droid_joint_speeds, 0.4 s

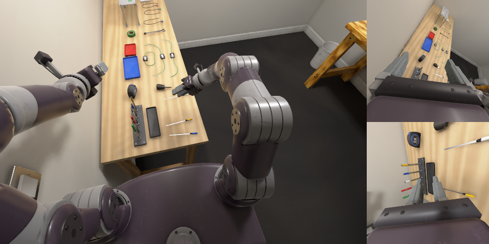R joints 10 31 59 52 -115 -55 -58, 541 -101 159, 21 72 -66, 11 -69 -72, 27. L joints 1 -15 19 131 -3 -15 -158, 472 194 416, 86 0 -51, 18 -94 29, 94. Torso joints 767. Camera 6 -14 826, 48 -11 -87, -22 -98 0

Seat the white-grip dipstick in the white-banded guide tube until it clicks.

[0.25, 0.64, -0.21, -0.76, -0.26, -0.25, -1.44, 0.72, 0.00, 0.00, 0.00, 0.00, 0.00, 0.00, 0.00, 0.00, 0.000]
